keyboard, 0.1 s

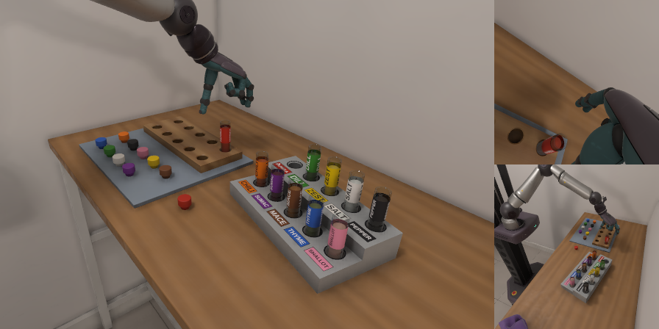R -47 286 814, -1 100 0, 83 1 55, 96, tips 15 -12 123, 24 105 125, 6 106 126, -10 40 66, -22 39 59. Base. Camera 435, 1 48 88, 100 -2 0

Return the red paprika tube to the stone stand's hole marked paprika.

> f3 x16 thumb 0 4 0 index 0 -5 0 middle 0 -2 -1
